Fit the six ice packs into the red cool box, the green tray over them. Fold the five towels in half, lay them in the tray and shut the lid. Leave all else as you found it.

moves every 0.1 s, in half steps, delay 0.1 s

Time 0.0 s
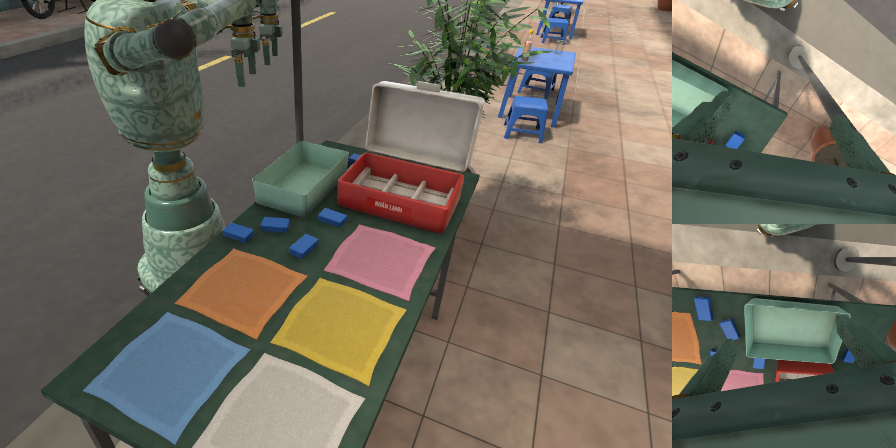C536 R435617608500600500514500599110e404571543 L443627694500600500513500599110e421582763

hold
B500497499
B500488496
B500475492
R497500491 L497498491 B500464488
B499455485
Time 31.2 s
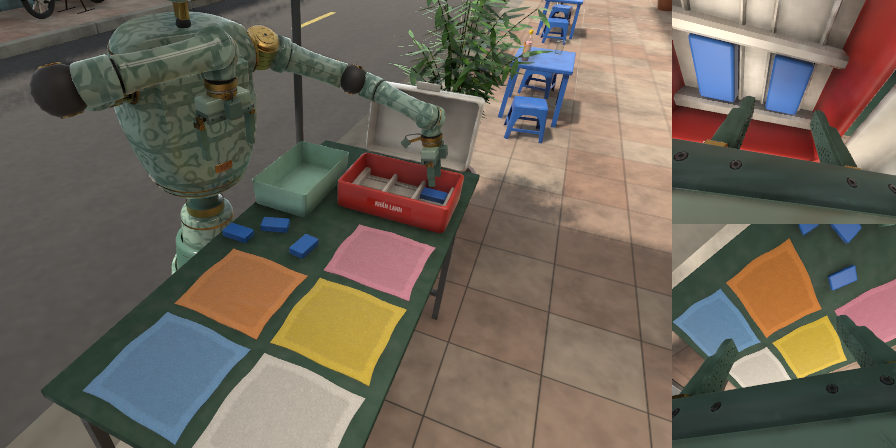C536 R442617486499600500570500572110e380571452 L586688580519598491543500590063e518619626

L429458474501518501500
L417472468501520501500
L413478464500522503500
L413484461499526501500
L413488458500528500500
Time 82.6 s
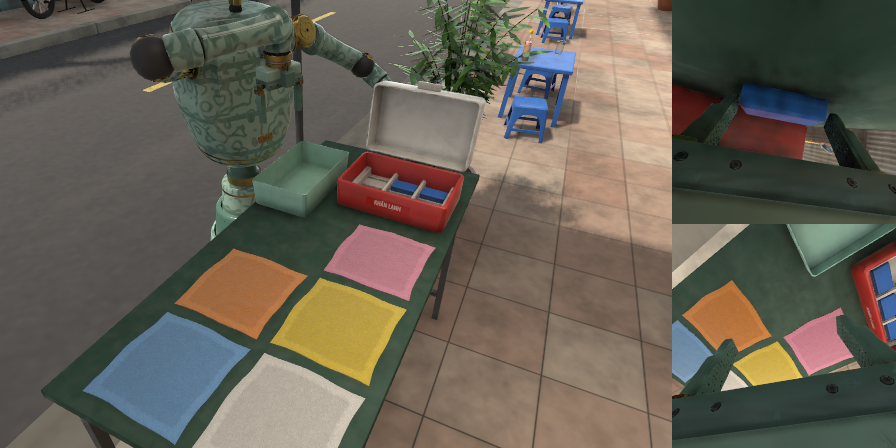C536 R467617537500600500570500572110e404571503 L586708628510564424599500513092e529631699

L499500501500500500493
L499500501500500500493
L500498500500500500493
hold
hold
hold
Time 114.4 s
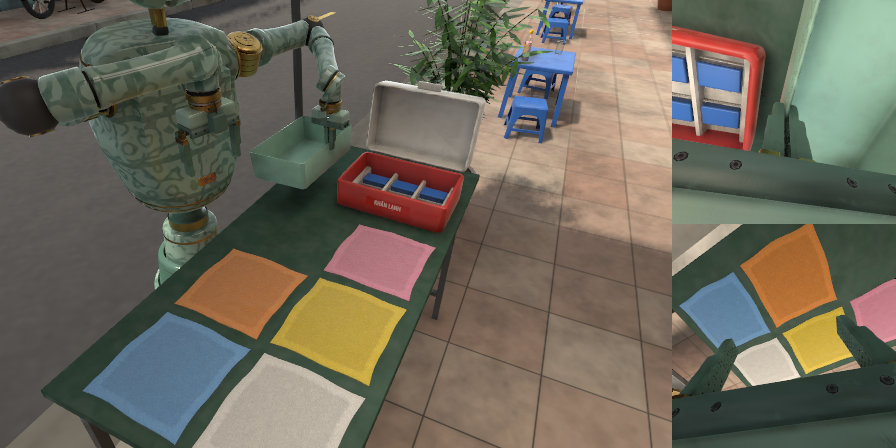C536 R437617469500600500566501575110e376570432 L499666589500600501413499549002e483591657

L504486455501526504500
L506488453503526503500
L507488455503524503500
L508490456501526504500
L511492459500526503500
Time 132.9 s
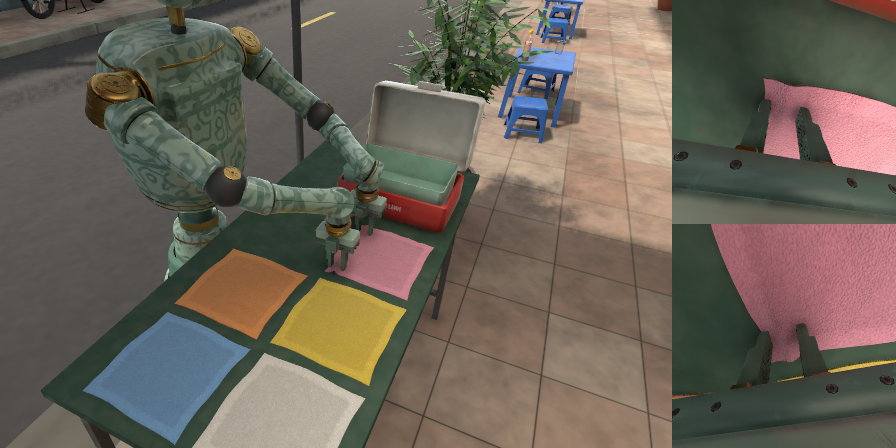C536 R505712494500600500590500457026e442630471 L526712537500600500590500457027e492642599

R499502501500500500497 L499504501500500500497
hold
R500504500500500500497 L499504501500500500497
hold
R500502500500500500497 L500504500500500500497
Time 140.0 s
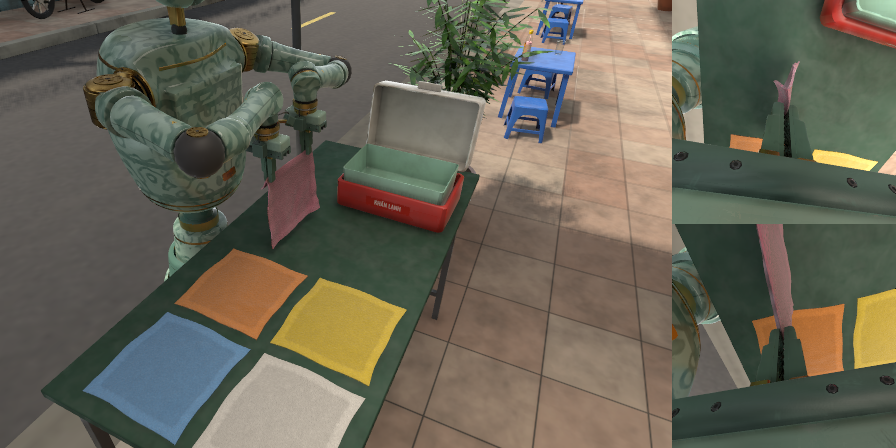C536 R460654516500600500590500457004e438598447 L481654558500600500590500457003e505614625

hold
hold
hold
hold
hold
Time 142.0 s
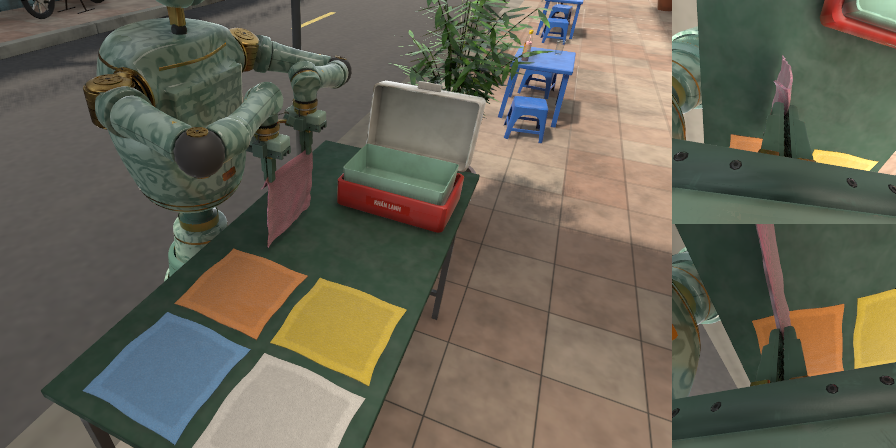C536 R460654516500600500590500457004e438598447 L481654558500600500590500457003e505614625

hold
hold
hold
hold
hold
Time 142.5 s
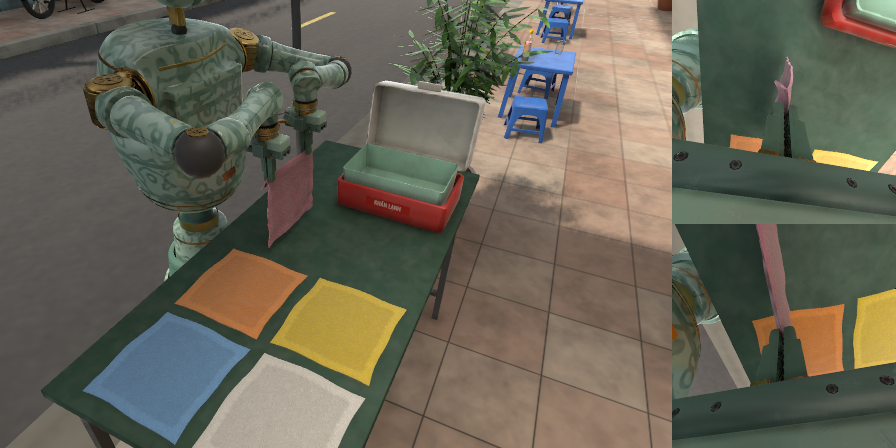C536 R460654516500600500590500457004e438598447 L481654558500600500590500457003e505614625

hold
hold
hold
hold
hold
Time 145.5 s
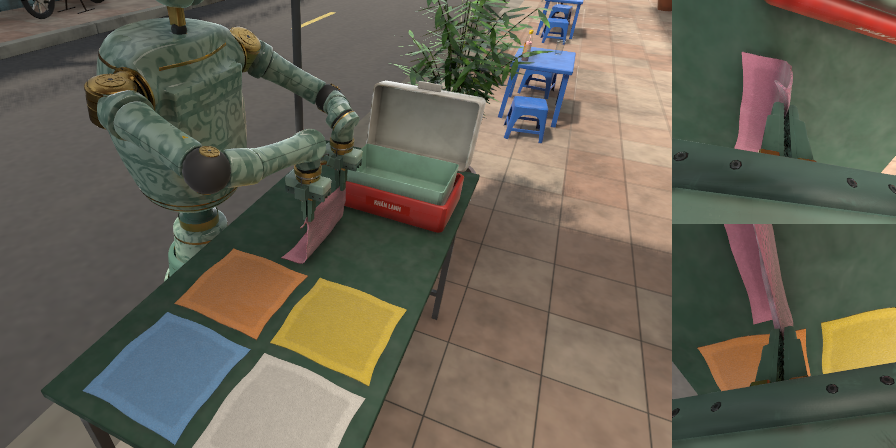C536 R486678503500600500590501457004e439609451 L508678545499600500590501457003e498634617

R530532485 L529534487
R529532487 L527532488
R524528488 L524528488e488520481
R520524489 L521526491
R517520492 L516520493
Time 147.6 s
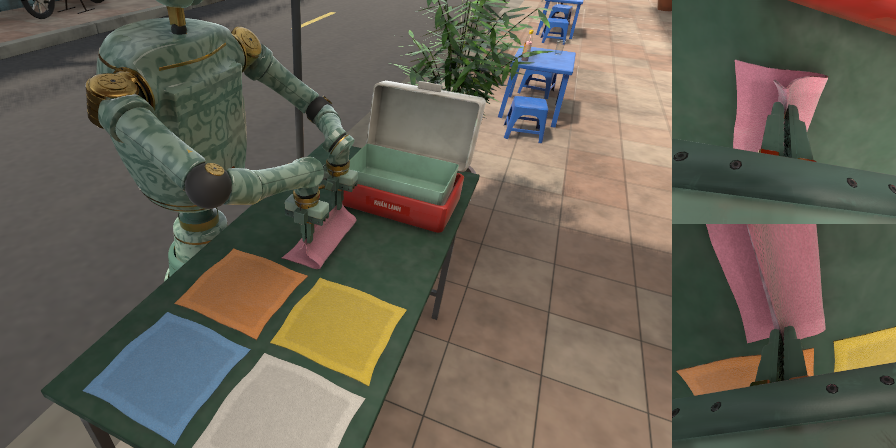C536 R483697505500600500590500457004e437620454 L504696547500600500590500457003e490645619

R469530513 L468530516
R474528511 L471530513
R483528508 L481528509e480518508
R494528503 L493528504
R501524499 L500526500
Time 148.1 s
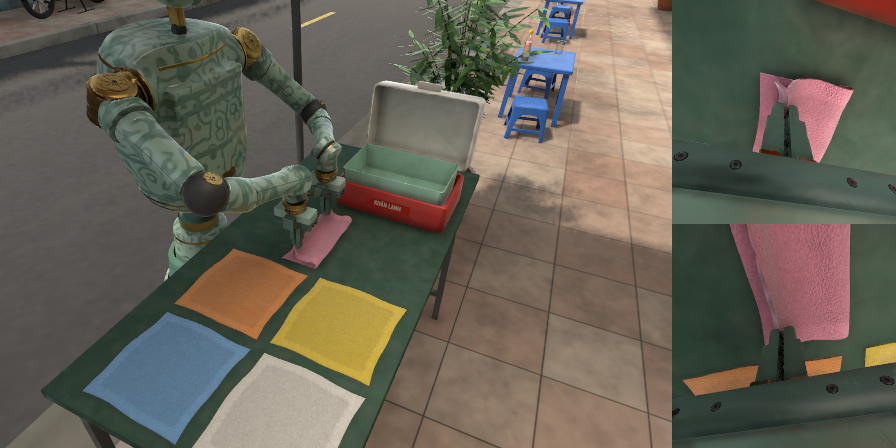C536 R476705508500600500590500457004e435626454 L496704551500600500590500457003e485649623

R504518499 L504520499
R504512499 L504514499
R501506499
R499504499
hold
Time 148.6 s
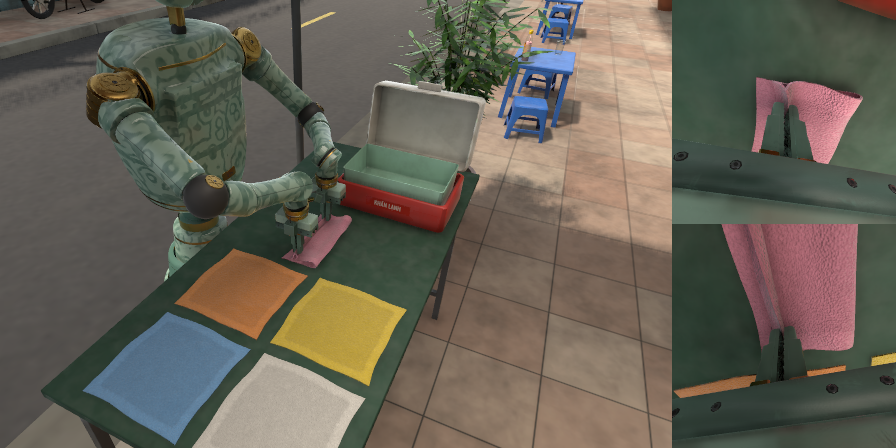C536 R477709508500600500590500457004e435628456 L496709551500600500590500457003e483651622

hold
R500504500500502500537 L501502501501500499537
hold
R501502499500500500500
hold
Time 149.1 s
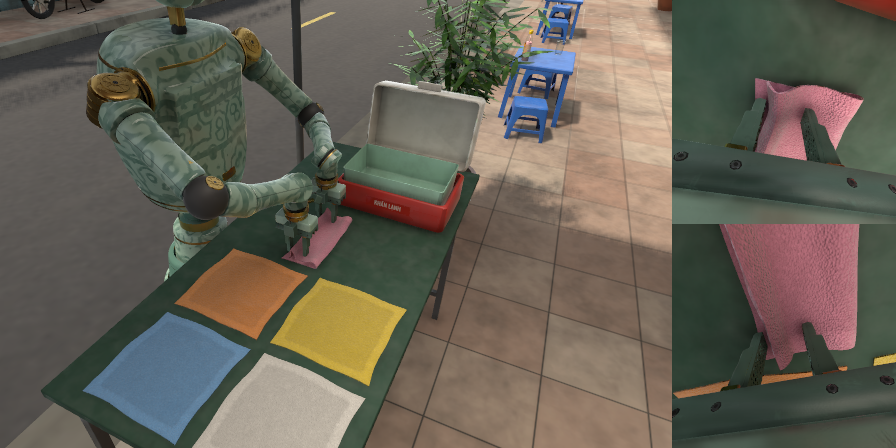C536 R477710508500600500590500457041e434628456 L497709551500600500590500457040e483651622

hold
hold
hold
R497480500 L500478500
R497458500e500484489 L497458500
R499444501 L497446500
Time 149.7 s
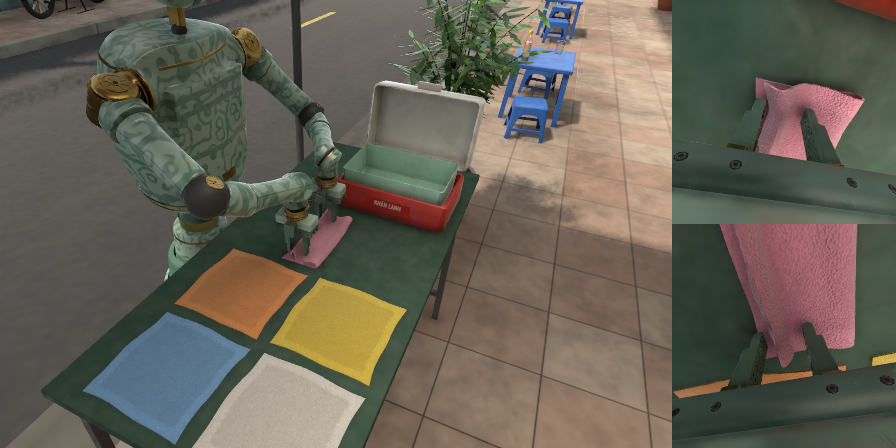C536 R477708508500600500590500457041e435627455 L497708551500600500590500457040e483650622

R500442500 L500442500
R499446499 L500444500
R499452499 L500452500
R499458501 L500460500
R499466501 L500468500
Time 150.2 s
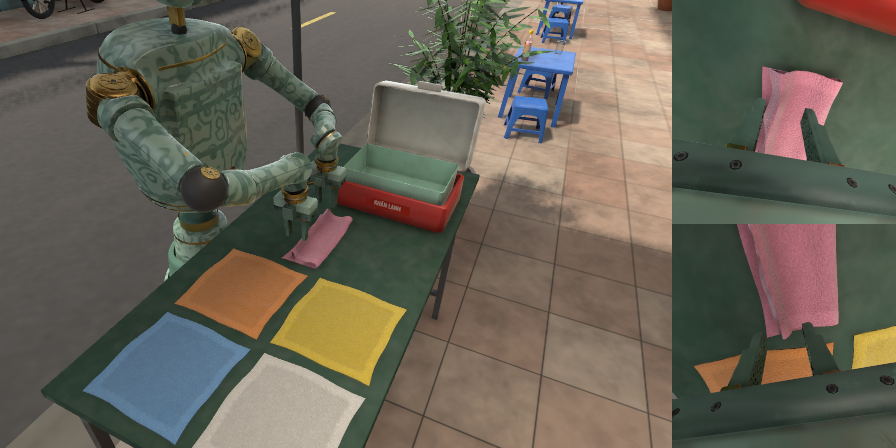C536 R477694508501600500590500457041e435620451 L497694551501600500590499457040e489644623

R500482500 L499482501
hold
L499498499
hold
R500498500499500501510 L500500500500498500510
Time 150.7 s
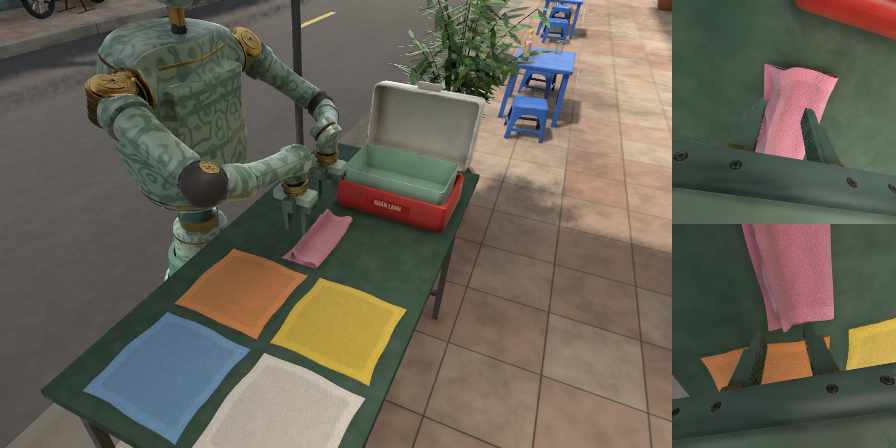C536 R477690508500600500590500457041e436617451 L497689551500600500590500457040e491642623

R494494497 L501500501499492501500
R489492494 L501500501499486501500
R485488490 L501500499500478500500
R483486488 L504502499500472500500
R481484488 L504502499500468503500e499504499
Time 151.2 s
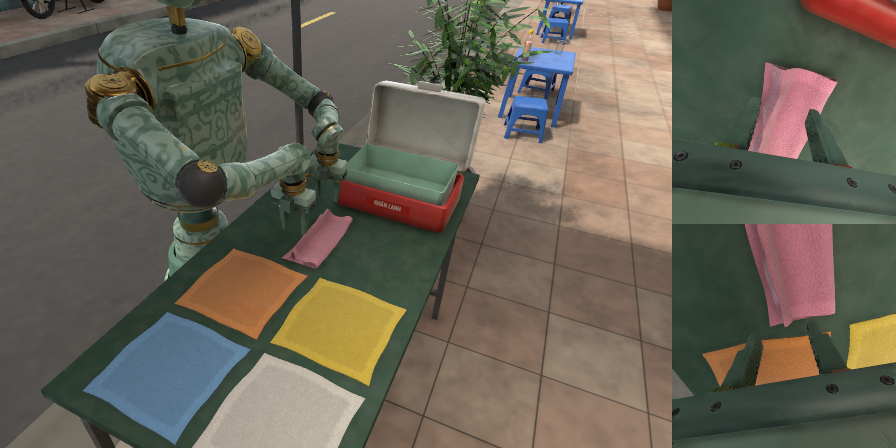C536 R475688506500600500590500457051e435616449 L497689551500600500594500466050e491642623

R479484487 L506502500500466503500
R478484485 L504502499500464500500
R478482485 L504500499500464500500
R478482485 L504502499499466501500
R478484485 L506502500499466501500
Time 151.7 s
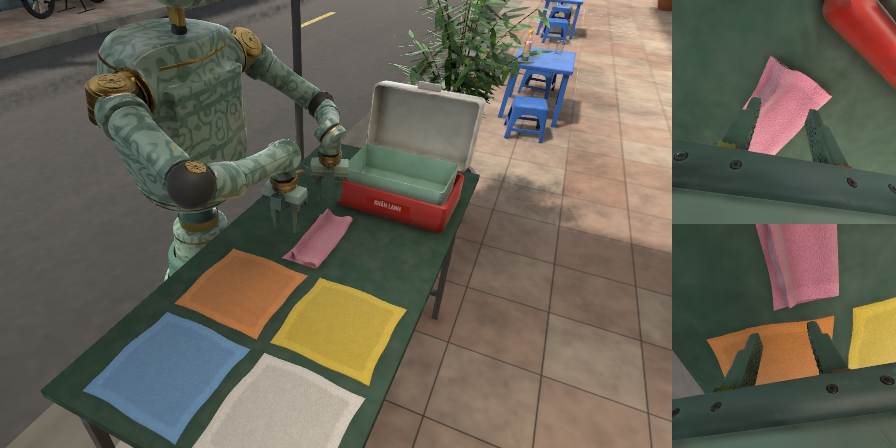C536 R469684503500600500590500457051e431613444 L499690550499600500600501498050e491642622

R479484487 L506502500499466501500
R479484487 L504500499500466503500
R478482485 L504502499500466503500
R476484487 L504502499500466500500e496504498
R475486485 L506502500500466500500
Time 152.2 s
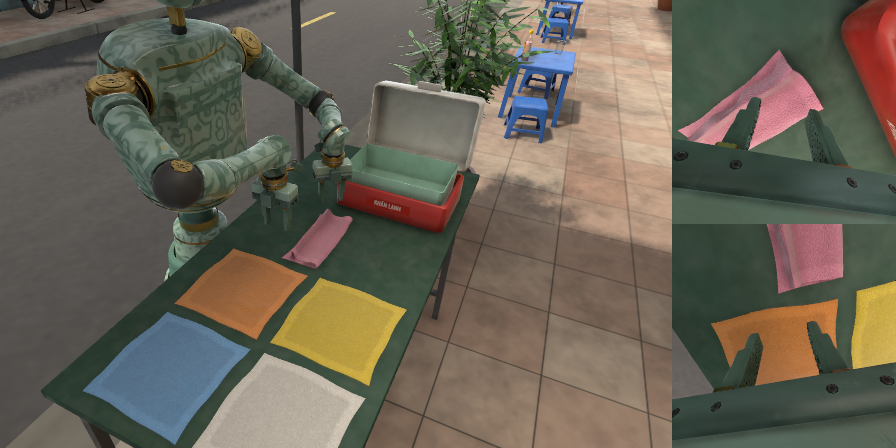C536 R464679499500600500590500457051e427610439 L500691550497600498596504529050e492641623

R475490485 L504502499499466501500
R475492485 L504502499499464501500
R473494487 L506502500499464501500
R472496488 L506504500499466501500
R472498488 L506508500500466503500
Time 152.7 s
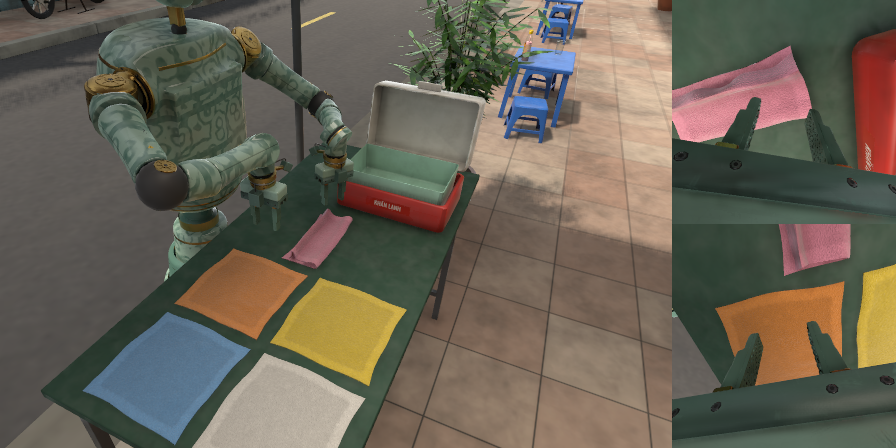C536 R457677495500600500590500457051e421608434 L502692550497600497581505558050e491641623

R473500487 L506514500499466501500
R473500487 L507522502499466501500
R475500488 L508526503499470501500
R476500489 L507526502499472501500
R480500491 L506524503497476500500
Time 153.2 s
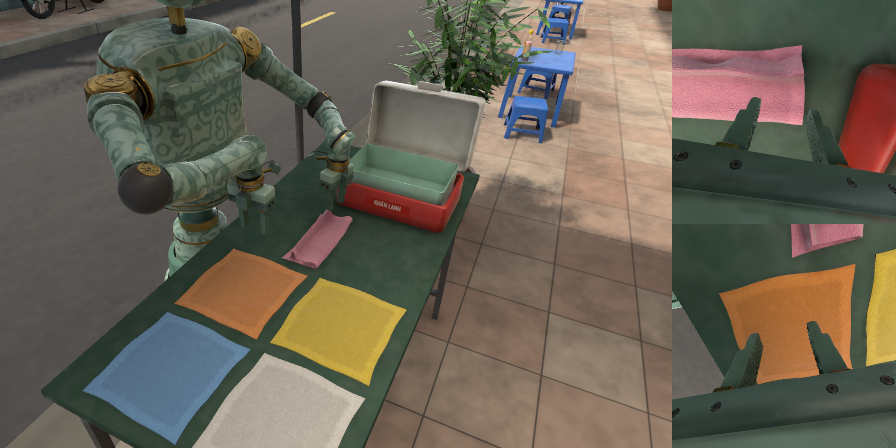C536 R450677492500600500590500457051e415608431 L504696550496600495559507580050e490643623

R485500493 L504520502499480499500
R486498494 L504516502500484500500
R487498495 L503512500500486500500
hold
R499500499
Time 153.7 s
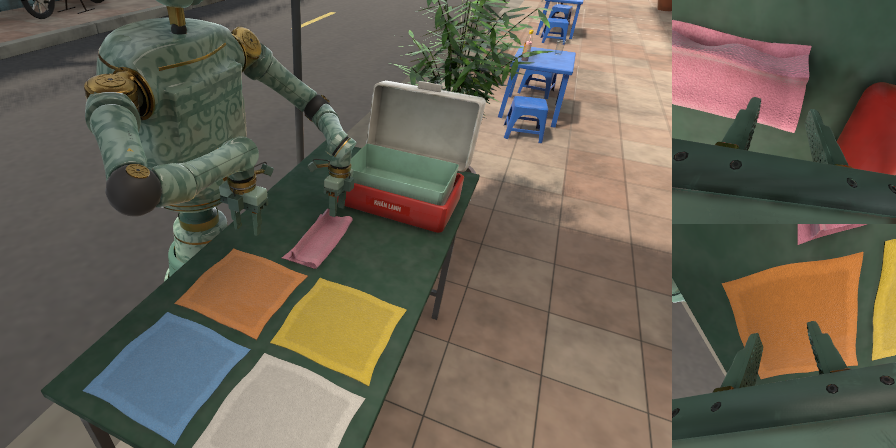C536 R446677490500600500590500457051e411607429 L505702550497600494544507590050e488645624

hold
hold
L500514503e489512500
L500528503
L499532501
L500528500
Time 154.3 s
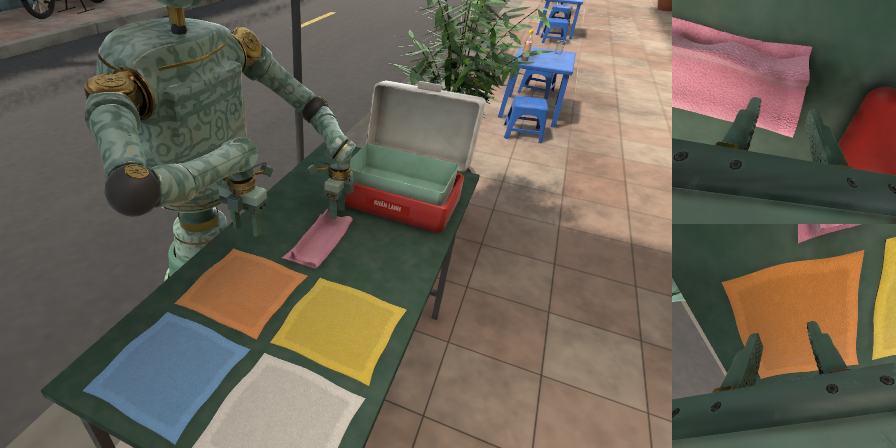C536 R446677490500600500590500457051e411607428 L505705551497600494543507590050e486647624

L500526503
L500522503
L500516500
L500512500
hold
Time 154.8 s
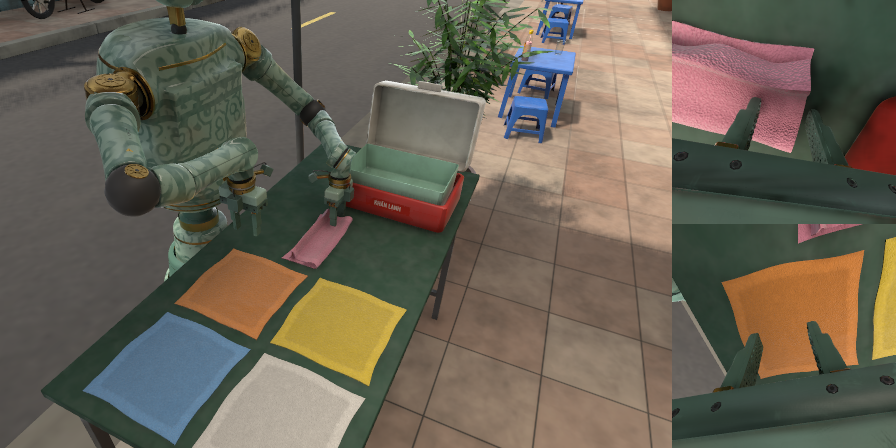C536 R446677490500600500590500457051e411607428 L505711551497600493543507590050e484649623

L499504501
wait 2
L499504501499500501497
hold
L499504501500500500497
hold
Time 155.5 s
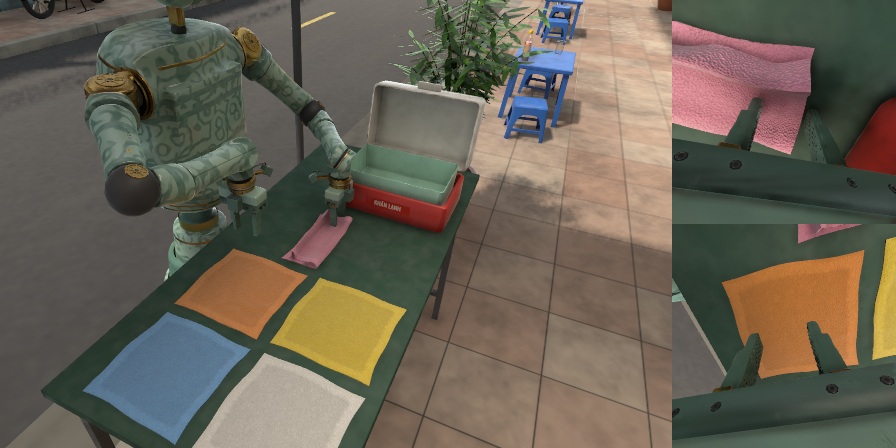C536 R446677490500600500590500457051e411607428 L505712551497600493543508590048e484649623

L499504499500500500497
hold
L499504501500500500497
hold
L500504503500500500497
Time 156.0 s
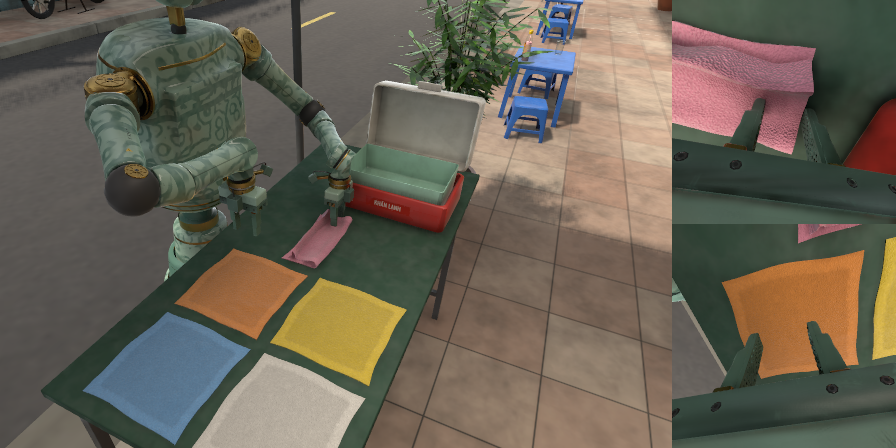C536 R446677490500600500590500457051e411607428 L505712551497600493543508590041e484649623

hold
L500504503501498501497
hold
L500504503501500499497
hold
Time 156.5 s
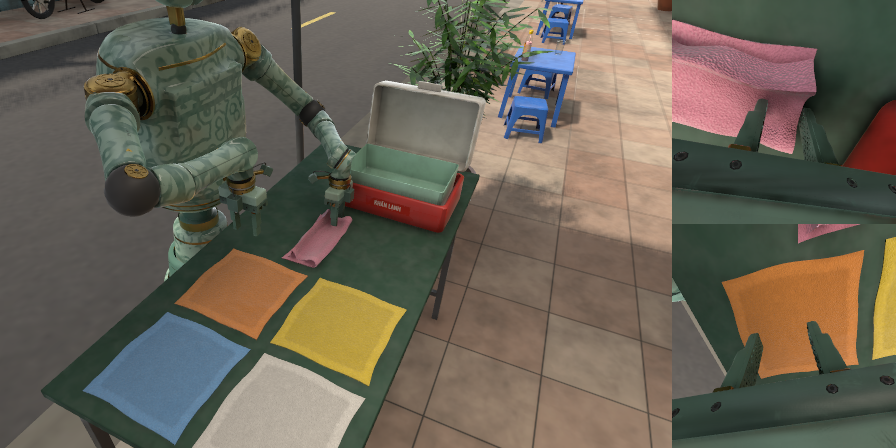C536 R446677490500600500590500457051e411607428 L505712550496600492542509590036e484649623

L501504504501500499497
hold
L501506504503500500497
hold
L501504504501500499497
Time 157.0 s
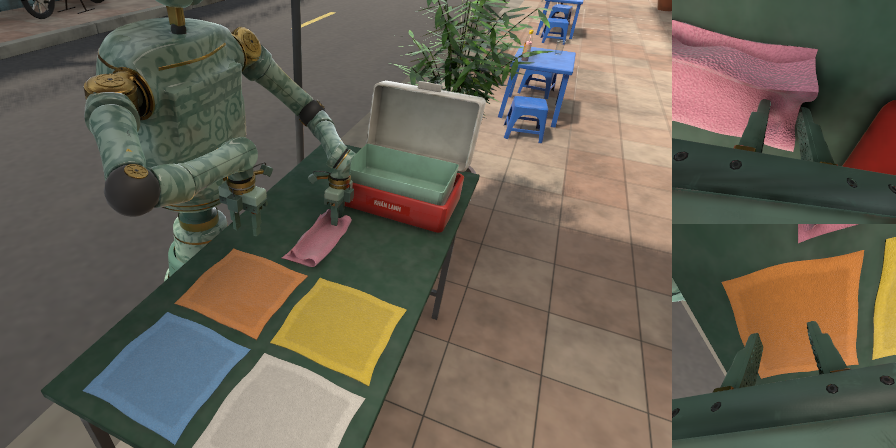C536 R446677490500600500590500457051e411607428 L505712550497600492543508590031e484649623

hold
L500506506503500500497
hold
L500506506503500500497
hold
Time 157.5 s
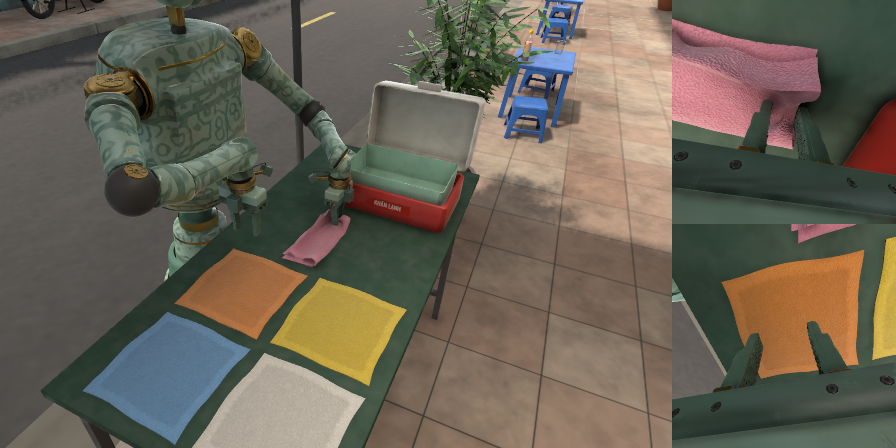C536 R446677490500600500590500457051e411607428 L505712550497600492543508590027e484649623

L500506506501500499497
hold
L500506506503500500497
hold
L500506503503500500497
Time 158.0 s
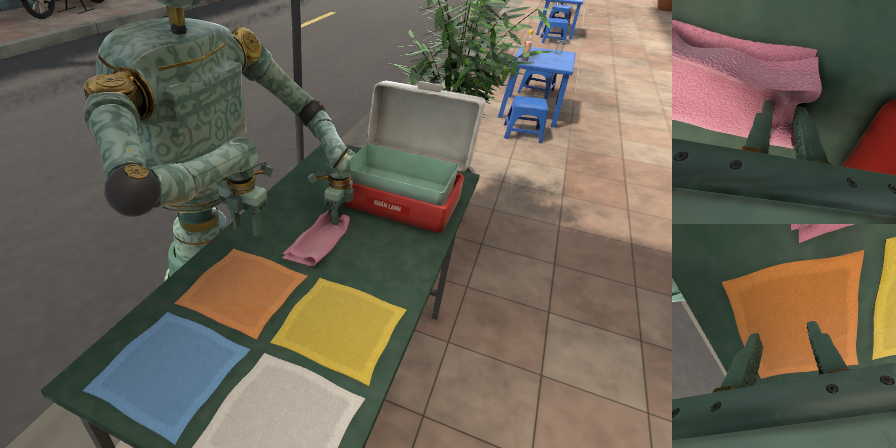C536 R446677490500600500590500457051e411607428 L505711550497600492543508590023e484649623

hold
L500506503500500500492
hold
L497506503500500500493
hold
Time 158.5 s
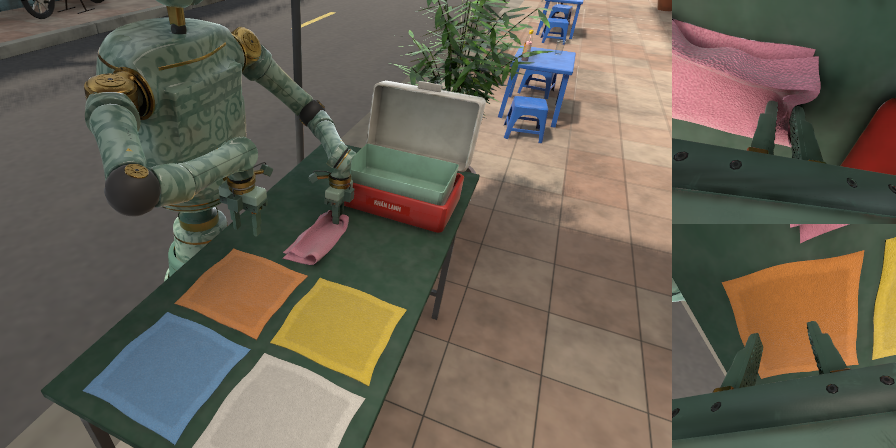C536 R446677490500600500590500457051e411607429 L506711551497600492543508590013e484649623

L496506498501500501495
hold
L494508500501500501496
hold
hold
L494492497503500500500
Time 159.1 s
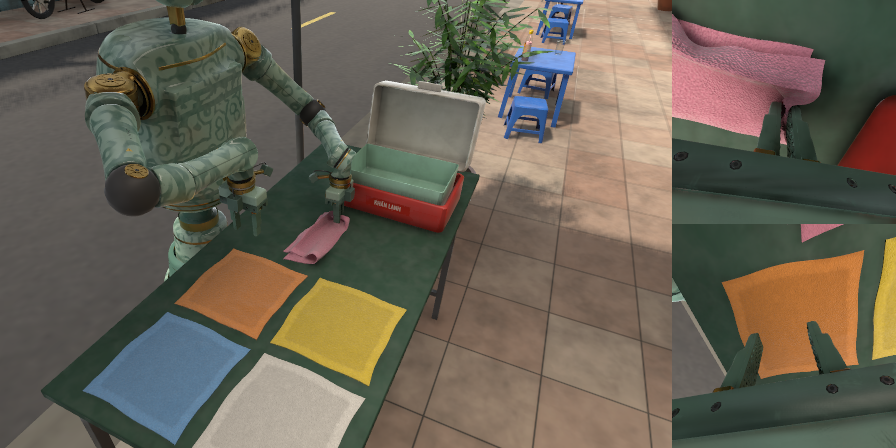C536 R446677490500600500590500457051e411607428 L506711551497600493543507590008e484649623

L493476496504500499497
L492464491504500499497
L493454490504500499500
L492450488504500499500
L493450487
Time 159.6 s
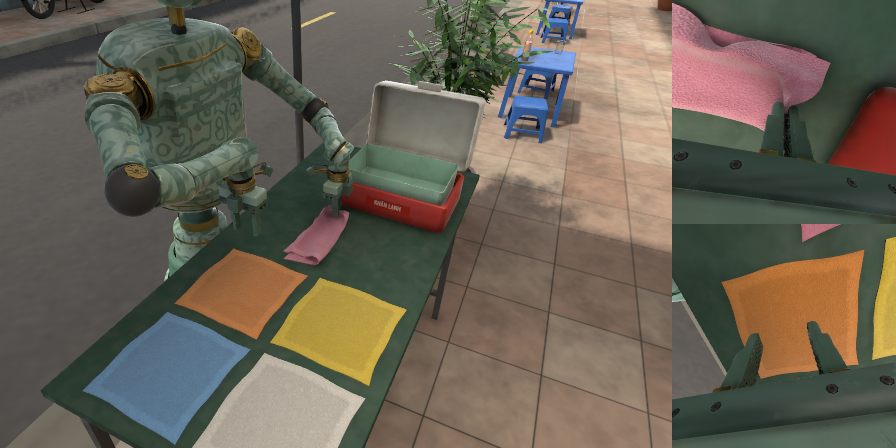C536 R446677490500600500590500457051e411607428 L504703549499600497543504590004e487647622

L495450486
L492450486503500500500
L492452486
L493454484501500499500
L493454484
